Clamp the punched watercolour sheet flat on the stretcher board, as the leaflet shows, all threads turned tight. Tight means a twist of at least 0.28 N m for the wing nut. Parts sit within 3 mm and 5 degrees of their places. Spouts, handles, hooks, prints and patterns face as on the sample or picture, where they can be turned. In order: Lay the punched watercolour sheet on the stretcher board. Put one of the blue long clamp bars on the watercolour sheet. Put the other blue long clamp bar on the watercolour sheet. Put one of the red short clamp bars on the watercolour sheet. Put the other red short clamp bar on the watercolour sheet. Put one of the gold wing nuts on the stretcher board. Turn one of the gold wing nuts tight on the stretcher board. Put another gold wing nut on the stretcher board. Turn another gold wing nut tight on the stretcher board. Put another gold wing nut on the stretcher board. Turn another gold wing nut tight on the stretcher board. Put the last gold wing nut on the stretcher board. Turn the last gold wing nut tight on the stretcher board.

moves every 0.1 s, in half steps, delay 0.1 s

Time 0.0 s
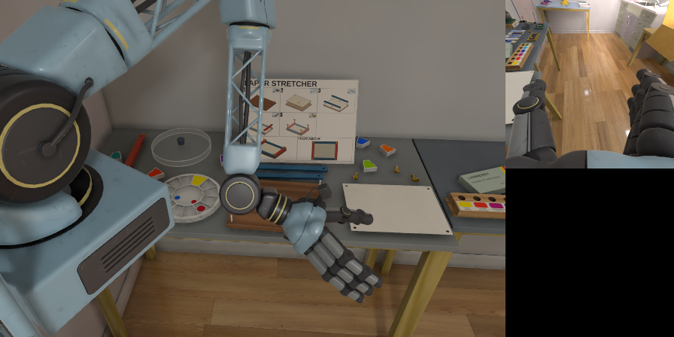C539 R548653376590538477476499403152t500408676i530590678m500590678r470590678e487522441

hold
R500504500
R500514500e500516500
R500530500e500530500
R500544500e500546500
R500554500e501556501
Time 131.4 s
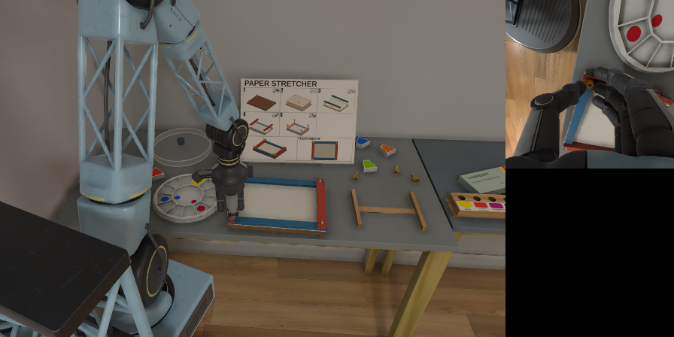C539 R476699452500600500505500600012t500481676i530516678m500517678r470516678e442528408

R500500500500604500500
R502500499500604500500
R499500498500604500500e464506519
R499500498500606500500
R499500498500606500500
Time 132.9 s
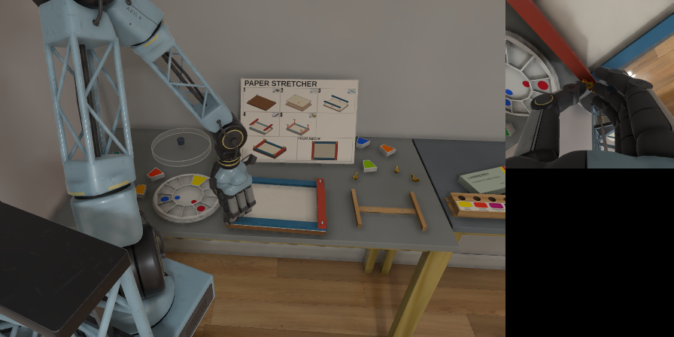C539 R476699452500600500568500426011t500482676i530516678m500516678r470516678e420533419

R502498499500496500500
R502484499500482500500e514486475
R500470500500464500500e528472451
R502472499500434500500t500500499e540472450
R502488499500410500500m500501500
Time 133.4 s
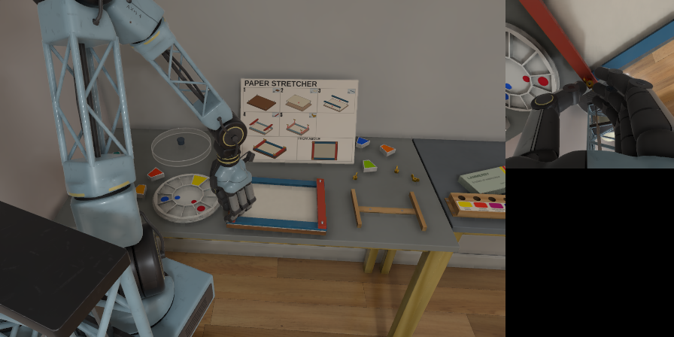C539 R476696452500600500576500435009t500482676i530516678m500515678r470516678e422531414

R501500502500398500500t500499500
R501500502500396500500
R500500500500396500500
R500500500500396500500
R502500499502394499500
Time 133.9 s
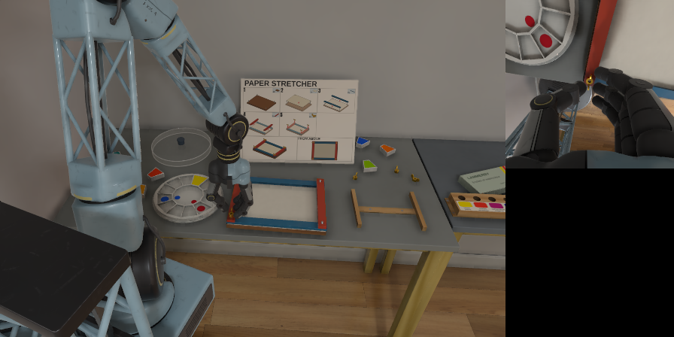C539 R477694452500600500599500515011t500482676i530516678m500516678r470516678e432527408

R503498500502394499500
R500500500500396500500
R498500501500396500500
R500500500500398500500
R502498499500398500500
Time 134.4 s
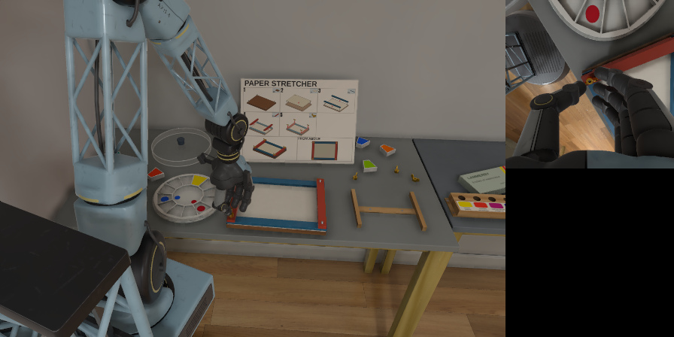C539 R476694452500600500538500593011t500482676i530516678m500516678r470516678e441526403

R501500502500400500500
R501500502500400500500
R500500500500400500500
R500500500500400500500
R500500500500400500500
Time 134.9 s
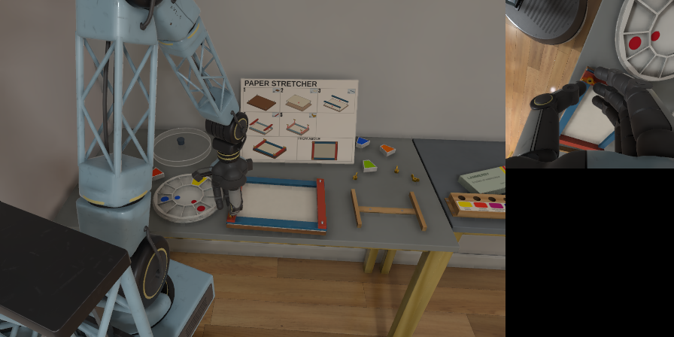C539 R477694453500600500460500591011t500482676i530516678m500516678r470516678e446525400

R498500501500402500500
R498510501500436500500
R500526500500490500500e505510526
R500530500500544500500
R500516500500582500500
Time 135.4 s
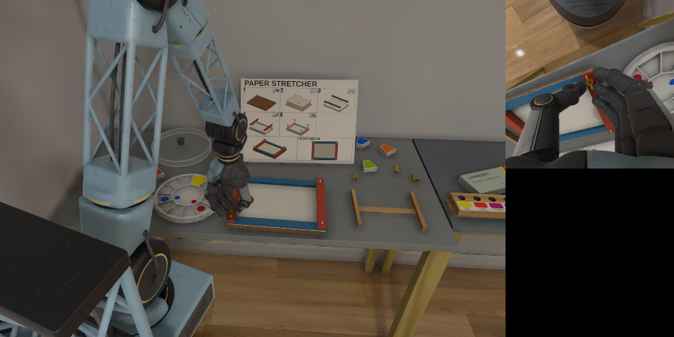C539 R476697453500600500414500552011t500482676i530516678m500516678r470516678e451526401

R500502497500600500500
R502498499500604500500
R500500500500606500500m500499500
R500500500500606500500
R500500500500606500500m500498500e466502515
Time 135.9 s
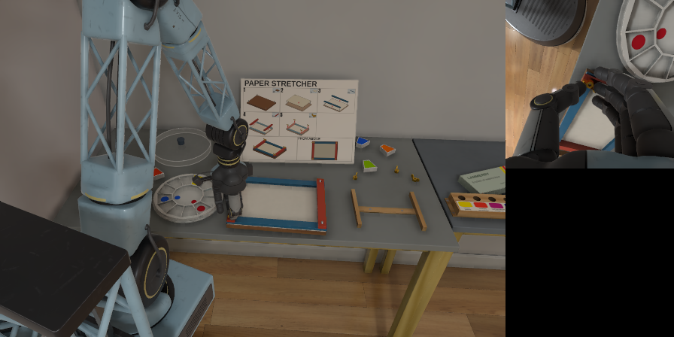C539 R476699452500600500490500599012t500481676i530516678m500517678r470516678e444528407

R502500499500604500500
R500500500500604500500
R500500497500604500500t500501500
R499500498500606500500
R499500498500606500500e463508520
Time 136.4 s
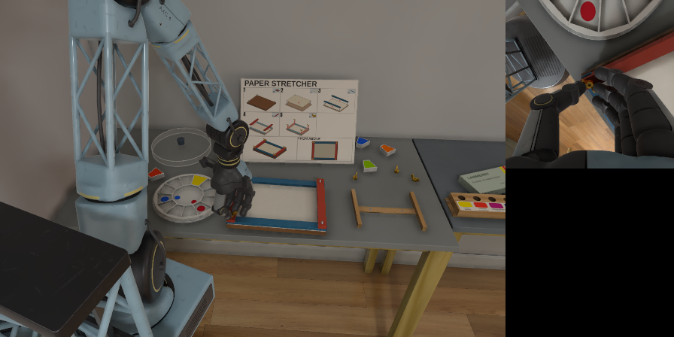C539 R477699452500600500567500574012t500481676i530516678m500516678r470516678e438528410

R499500498500604500500m500498499
R500502500500604500500
R500502500500604500500
R500500500498606501500e455514524
R499500498498598501500
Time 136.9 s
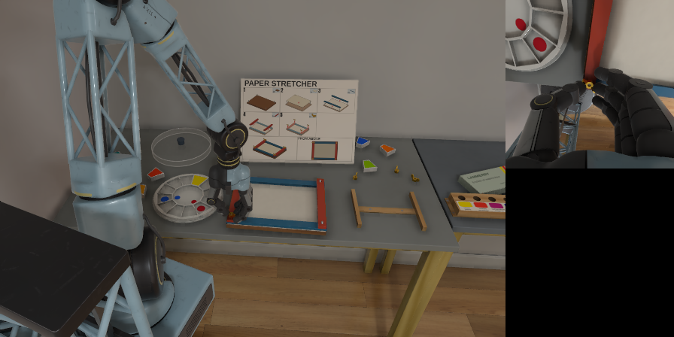C539 R477699452500600500598500481011t500481676i530516678m500516678r470516678e426531416

R498500501500586500500
R500500500500574500500
R500486500500538500500t500501499e493494488
R500472500500492500500t500502499e511480462
R502472499500444500500
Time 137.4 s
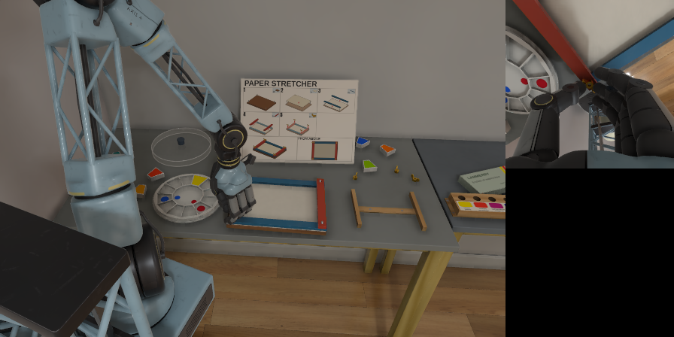C539 R476698452500600500571500430012t500481676i530516678m500516678r470516678e421533418

R500486500500412500500t500500501m500500501
R501498502500398500500t500499500m500501500
R502500499502396499500
R502500499502396499500
R500500500500394500500
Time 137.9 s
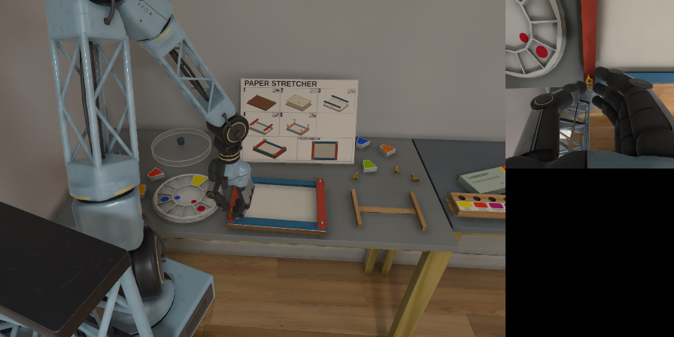C539 R477694452500600500600500502010t500482676i530516678m500516678r470516678e431528408

R503500500500394500500
R501498502500396500500
R500498500502396499500
R500500500500394500500
R500500500500394500500
